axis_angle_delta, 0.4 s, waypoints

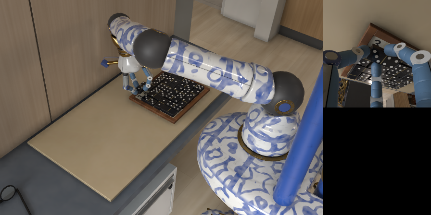R 546 -40 60, -22 -13 -97, 3 -99 12, 27, tips 0 -21 146, 19 10 146, -19 9 147. Base. Camera -147 835 995, 41 -61 -68, -80 -60 5

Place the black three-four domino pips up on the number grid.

position: -0.1 -0.2 -0.8; rotation: -0.48 -0.87 -0.04 1.2; gripper: 1.2; thumb: 0.0 0.3 -0.1; index: -0.6 -0.2 -0.3; middle: 0.7 -0.3 -0.3
